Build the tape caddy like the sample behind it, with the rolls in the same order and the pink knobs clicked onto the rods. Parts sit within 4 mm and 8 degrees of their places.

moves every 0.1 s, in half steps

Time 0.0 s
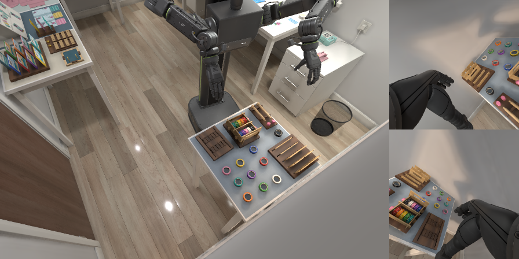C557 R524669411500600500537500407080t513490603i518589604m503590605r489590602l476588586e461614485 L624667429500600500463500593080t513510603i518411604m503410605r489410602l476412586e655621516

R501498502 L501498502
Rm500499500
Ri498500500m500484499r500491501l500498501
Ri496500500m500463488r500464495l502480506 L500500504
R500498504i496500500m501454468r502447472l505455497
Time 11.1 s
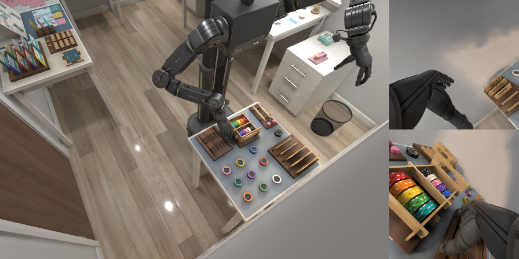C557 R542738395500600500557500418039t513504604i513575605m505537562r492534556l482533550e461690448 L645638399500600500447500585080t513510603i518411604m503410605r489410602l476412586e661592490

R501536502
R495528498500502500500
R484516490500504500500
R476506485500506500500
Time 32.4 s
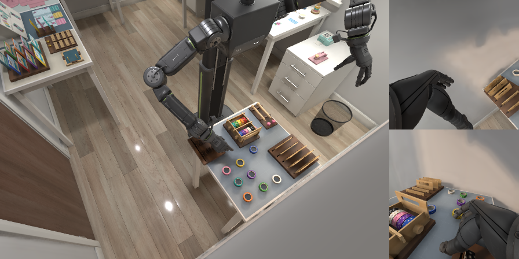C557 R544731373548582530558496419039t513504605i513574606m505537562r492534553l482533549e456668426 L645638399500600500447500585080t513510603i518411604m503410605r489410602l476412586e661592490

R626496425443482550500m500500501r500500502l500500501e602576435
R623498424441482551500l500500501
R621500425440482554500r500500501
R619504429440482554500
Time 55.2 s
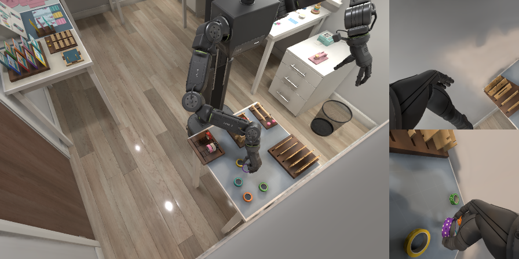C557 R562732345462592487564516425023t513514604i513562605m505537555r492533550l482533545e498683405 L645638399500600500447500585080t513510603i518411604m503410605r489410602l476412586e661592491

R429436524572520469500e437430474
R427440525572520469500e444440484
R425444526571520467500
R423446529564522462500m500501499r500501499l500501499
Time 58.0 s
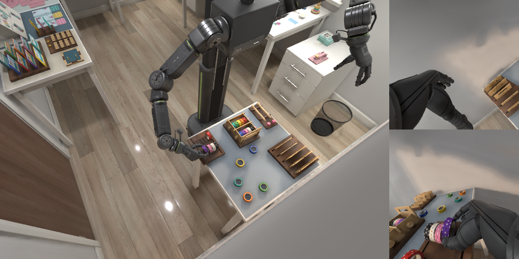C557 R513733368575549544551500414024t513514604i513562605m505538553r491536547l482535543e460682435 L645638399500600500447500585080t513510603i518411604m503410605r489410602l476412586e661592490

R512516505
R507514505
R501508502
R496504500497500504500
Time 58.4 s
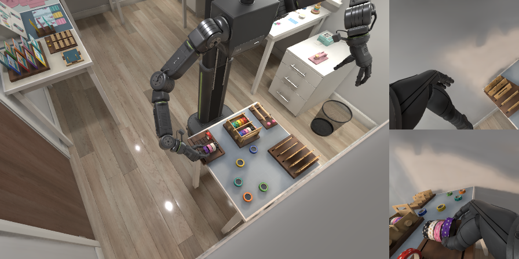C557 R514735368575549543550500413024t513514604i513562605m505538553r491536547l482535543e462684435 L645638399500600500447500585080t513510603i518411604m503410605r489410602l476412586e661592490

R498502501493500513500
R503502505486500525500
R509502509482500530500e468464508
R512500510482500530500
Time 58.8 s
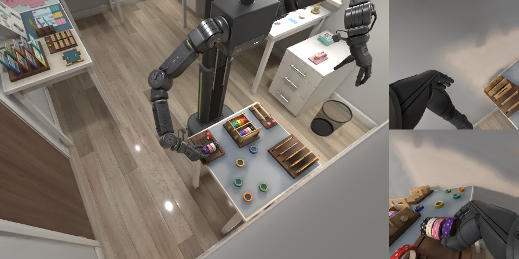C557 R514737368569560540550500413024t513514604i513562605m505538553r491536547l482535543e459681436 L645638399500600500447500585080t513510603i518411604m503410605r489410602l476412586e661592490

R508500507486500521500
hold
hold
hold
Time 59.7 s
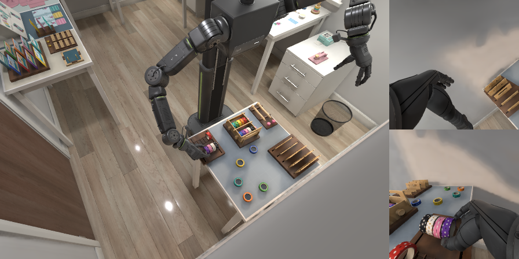C557 R515737368564568536550500413026t514512604i513564606m505538553r491536547l482535543e456677436 L645638399500600500447500585080t513510603i518411604m503410605r489410602l476412586e661592490

R501478502t500498500i501502500
R503462501499500503500t500497500i500502500
R513450491492498511500t500492500i500509500m500499503r500500502l500499503
R526446477483496523500t499493500i499509500m500498506r500499503
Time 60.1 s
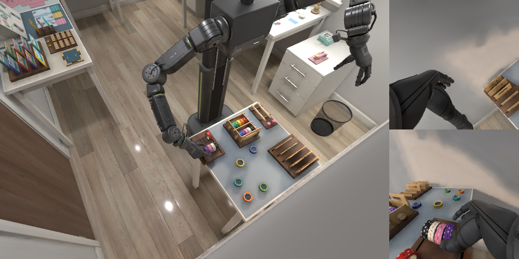C557 R516731367561571535550499414035t513506605i513570606m505537555r491535548l482534544e454673436 L645638399500600500447500585080t513510603i518411604m503410605r489410602l476412586e661592490

R547456457472492537500t499496500m500498506r500499506l501499505
R565470443462490549500m500500505
R575484431456490555500m500501504l500500502
R577492423453490556500r500500502l500500501
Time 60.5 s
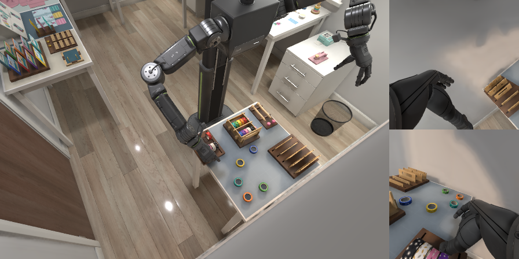C557 R526728357536591521556497417039t513504605i513574606m505537561r491535553l482534548e455662424 L645638399500600500447500585080t513510603i518411604m503410605r489410602l476412586e661592490

R579496418453490556500l500500501
R584502415451492557500l501499502
R587506412450492560500r500500501l500500501
R590512410450492560500l500500501
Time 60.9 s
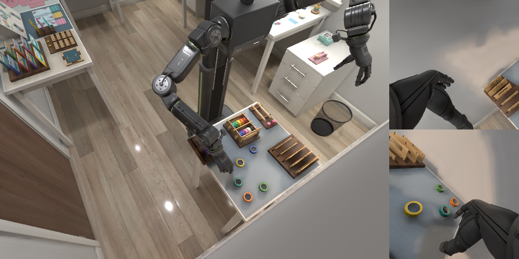C557 R538729342504600496562495422039t513504605i513574606m505537562r491534555l482533550e467671414 L645638399500600500447500585080t513510603i518411604m503410605r489410602l476412586e661592490

R591516411450492560500r500499501
R592520413452492559500
R593524415452492559500
R590528417454490558500
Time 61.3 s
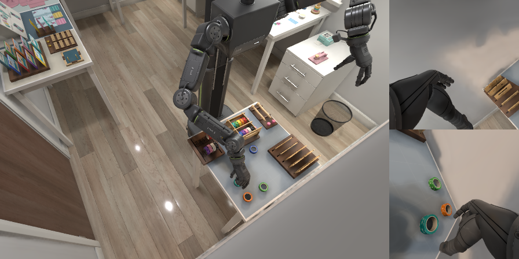C557 R552733325472591470568496426039t513504605i513574606m505537562r491534556l482533550e490682406 L645638399500600500447500585080t513510603i518411604m503410605r489410602l476412586e661592490

R583530425458492554500
R571532438467492544500
R549530461476494528500
R526528482488496515500
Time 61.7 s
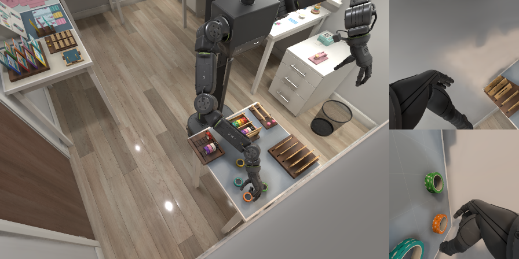C557 R562738314454575453571500430039t513504605i513574606m505537562r491534556l482533550e513684403 L645638399500600500447500585080t513510603i518411604m503410605r489410602l476412586e661592491

R510520497
hold
hold
hold
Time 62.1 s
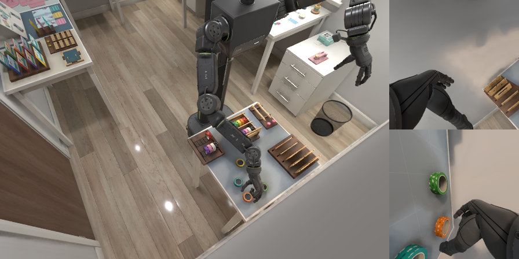C557 R563740314453574452571500430039t513504605i513574606m505537562r491534556l482533550e517685403 L645638399500600500447500585080t513510603i518411604m503410605r489410602l476412586e661592491

hold
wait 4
R499514503t500505500i500496500
R499528503t500510500i500491500
R499528503t500511500i500490500
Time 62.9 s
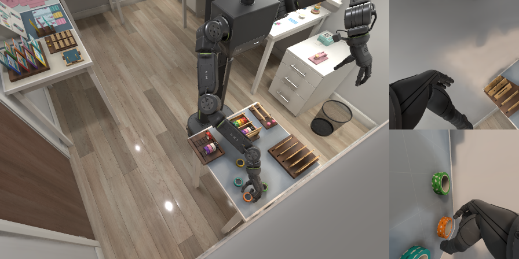C557 R562742314453574452571500430032t513509605i513570606m505537562r491534556l482533550e518685403 L645638399500600500447500585080t513510603i518411604m503410605r489410602l476412586e661592491

Rt500506500
Rt500504499i500496499r500500499l501500499
Rt501509498i501491498m500500498r500500498l501500498
Rt502514497i502486497m500500497r500500497
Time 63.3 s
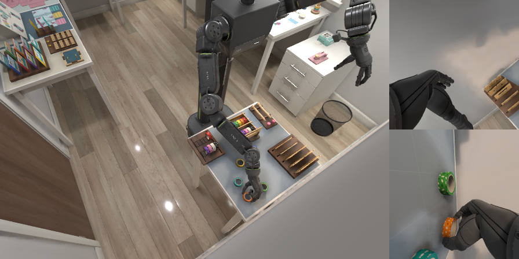C557 R563744314453574452571500430024t512514604i512564605m505537562r491534555l482533549e519686404 L645638399500600500447500585080t513510603i518411604m503410605r489410602l476412586e661592491

R499496503502500499500l501500498
R495482507506502495500t501515498i502485498m500500497r500500498l501500498
R488468515514506488500r500500498
R474458532529512478500i501485497m500500497r500500498l500500498
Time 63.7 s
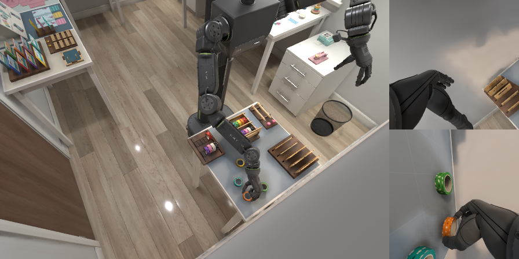C557 R562742315454577455570500429023t513515604i513564606m505537558r492533552l483533547e517685403 L645638399500600500447500585080t513510603i518411604m503410605r489410602l476412586e661592491

R462454547544516468500
R450456560556520460500m500500498r500500498l500500498
R445458567561520457500m500500498r500500498
R442460571563520456500
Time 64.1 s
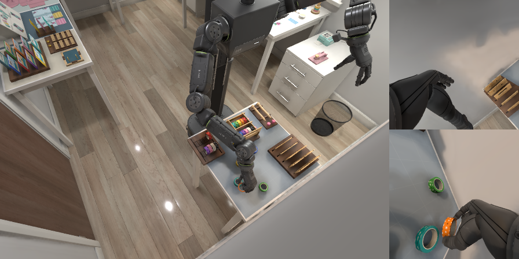C557 R555736324469594483563507423023t513515604i513563605m505537555r492533550l482533545e503684403 L645638399500600500447500585080t513510603i518411604m503410605r489410602l476412586e661592491

R440462575563520456500m500500498r500501498l500501499e419478509
R438466575563522456500
R437468578562522454500
R434470582561520452500
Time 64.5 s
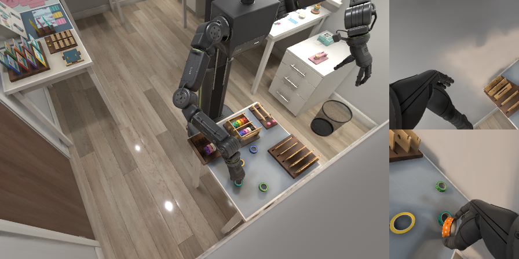C557 R546731338494598520557520420023t513515604i513563605m505537553r492534548l482534544e488681406 L645638399500600500447500585080t513510603i518411604m503410605r489410602l476412586e661592491

R431472588555520451500
R421474600543518444500m500501499r500501499l500501499
R413474613529516435500
R408474625519516429500
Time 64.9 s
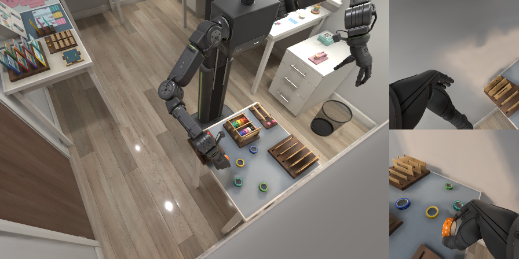C557 R534727354527586543556522420023t513515604i513563605m505538552r492535547l482535543e470679418 L645638399500600500447500585080t513510603i518411604m503410605r489410602l476412586e661592491

R405478629517516428500e401510651
R405490629517518428500
R403506625516518431500
R416528607511516443500
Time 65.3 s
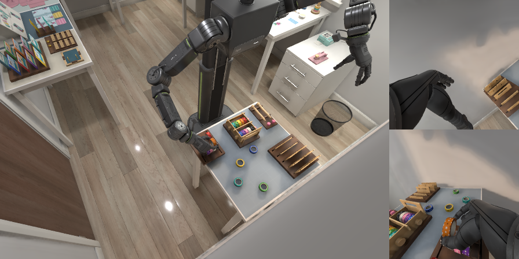C557 R520724376563563546554507416023t513515604i513563605m505538552r492535547l482535543e457683444 L645638399500600500447500585080t513510603i518411604m503410605r489410602l476412586e661592490

R435546584508512460500
R462550552504506478500
R483544527
R494528510
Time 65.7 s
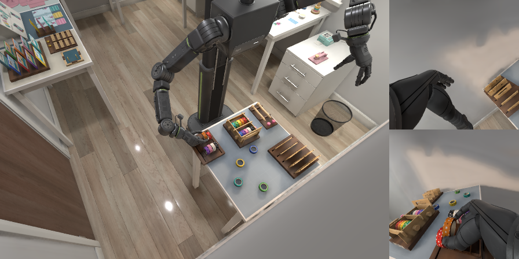C557 R512731386575549544550499414023t513515604i513563605m505538552r492535547l482535543e460690457 L645638399500600500447500585080t513510603i518411604m503410605r489410602l476412586e661592490

hold
hold
hold
hold
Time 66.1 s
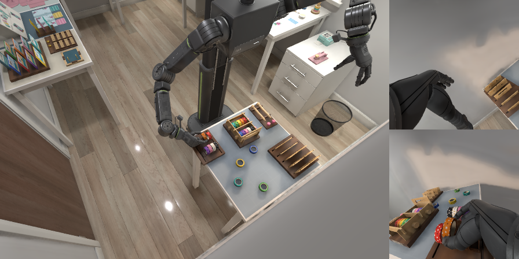C557 R512733386575549544550500414023t513515604i513563605m505538552r492535547l482535543e460690457 L645638399500600500447500585080t513510603i518411604m503410605r489410602l476412586e661592490

hold
hold
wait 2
R507504505
R511512508500498500500
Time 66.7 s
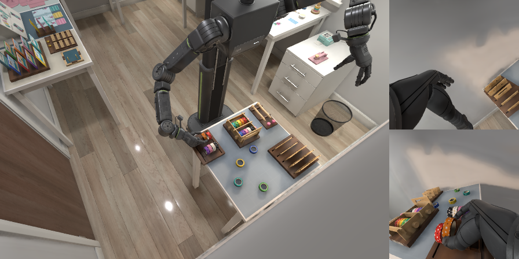C557 R513733387575549544551500414023t513515604i513563605m505538552r492535547l482535543e461691457 L645638399500600500447500585080t513510603i518411604m503410605r489410602l476412586e661592490

R511516508
R505514504
R500508500
R496504500499500503500
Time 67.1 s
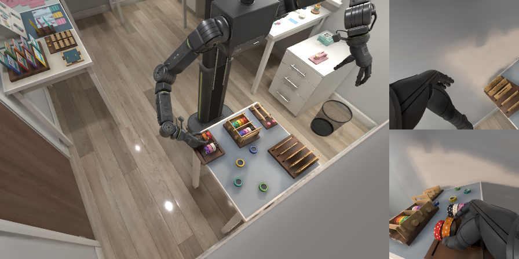C557 R513736387575549545551500414023t513515604i513563605m505538552r492535547l482535543e462692457 L645638399500600500447500585080t513510603i518411604m503410605r489410602l476412586e661592490

R498502501493500513500
R505502504485500524500
R508502507482500530500e476476515
R511502508482500530500e476474515
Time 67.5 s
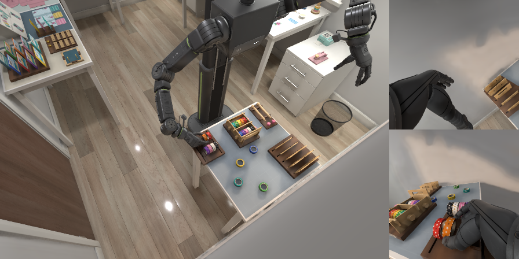C557 R514737387568561541551500414023t513515604i513563605m505538552r492535547l482535543e460690458 L645638399500600500447500585080t513510603i518411604m503410605r489410602l476412586e661592490

R508500507488500520500e482482509
R505500504492500511500e491492505
hold
R501498502
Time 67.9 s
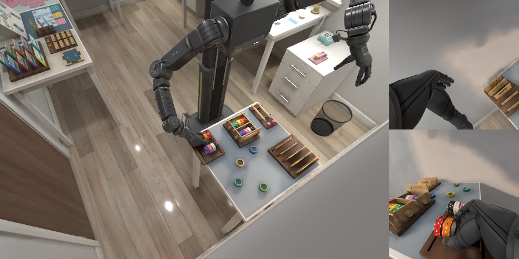C557 R514737388563567538551500414023t513515604i513563605m505538552r492535547l482535543e457687459 L645638399500600500447500585080t513510603i518411604m503410605r489410602l476412586e661592490

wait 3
Rt500512498i501489498r500501500
Rt500504500i500496500
Rt500499500i500501500r500499500
R501494502t500499500i500501500r500499500
R502478504t500498500i500502500
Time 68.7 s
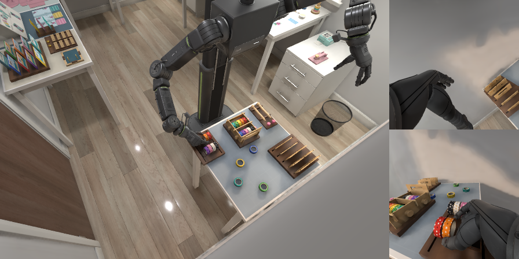C557 R514737388563567538551500414026t513513605i512565605m505538552r492535547l482535543e457687459 L645638399500600500447500585080t513510603i518411604m503410605r489410602l476412586e661592490

R501460502498500501500t500498500i500502500
R510448497489494506500t500495500i500505500m500500502r500500501l500499501
R522444491477486512500t500492500i500508500m500499505r500500503
R540454481461478520500r499501504l500498504
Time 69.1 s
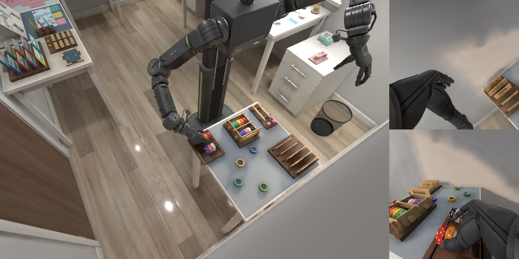C557 R516730387560571536554497416033t513508605i512571605m505538554r492535548l481534543e455684459 L645638399500600500447500585080t513510603i518411604m503410605r489410602l476412586e661592490

R551464473450472529500m500500505r500499505l500499503
R559476467442468532500m500500505r500499503l501499505
R563482465441466533500r500500502
R566488463440466532500m500499503r500500502
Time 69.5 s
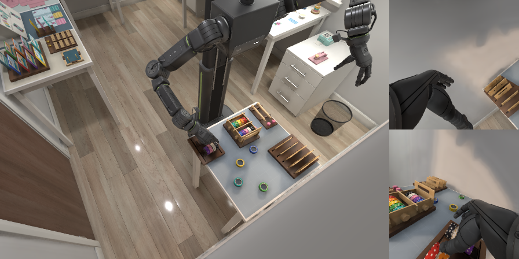C557 R524726381541589520569484430039t513504605i512574605m505537561r492534553l482533549e454682452 L645638399500600500447500585080t513510603i518411604m503410605r489410602l476412586e661592490

R566494463440466532500l500500501
R568500462440466532500m500500501r500500502l500500501
R569504464441466533500
R568508462439466534500r500500501
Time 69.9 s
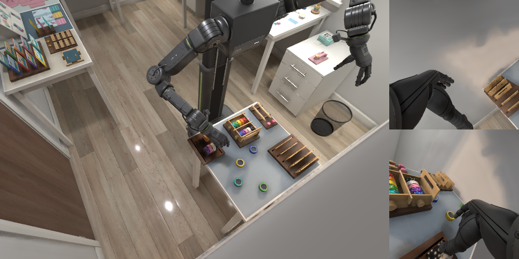C557 R535726373521598494585478452039t513504605i512574605m505537562r492534555l482533550e457682441 L645638399500600500447500585080t513510603i518411604m503410605r489410602l476412586e661592490

R568510462439466534500
R568514462438466532500
R569518464440466532500
R569526464440466532500
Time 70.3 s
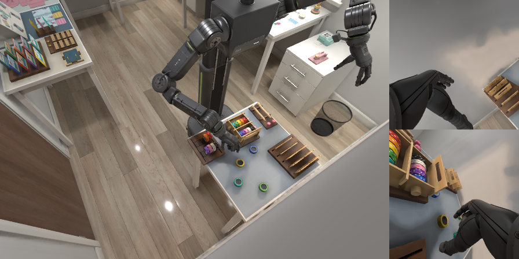C557 R546729365506592462596484478039t513504605i512574605m505537562r492534556l482533550e464686434 L645638399500600500447500585080t513510603i518411604m503410605r489410602l476412586e661592490

R566532463442468532500
R561542466450472529500
R551550473460478523500
R534548482475486513500
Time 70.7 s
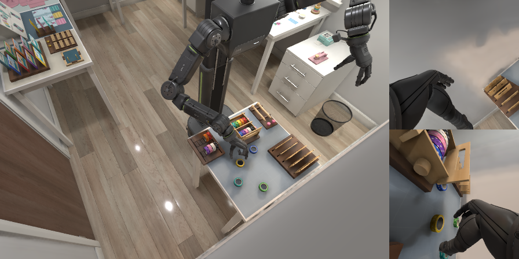C557 R556735358500578437600498498039t513504605i512574605m505537562r492534556l482533550e474693430 L645638399500600500447500585080t513510603i518411604m503410605r489410602l476412586e661592490

R517540493
R504524500
hold
hold
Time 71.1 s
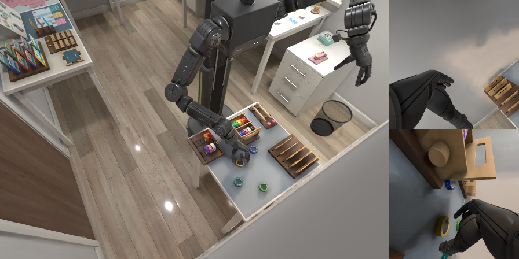C557 R558740356500574433600500501039t513504605i512574605m505537562r492534556l482533550e477695430 L645638399500600500447500585080t513510603i518411604m503410605r489410602l476412586e661592490

hold
R501500502
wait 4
R499514503t500505500i500495500
R499528503t500510500i500489500
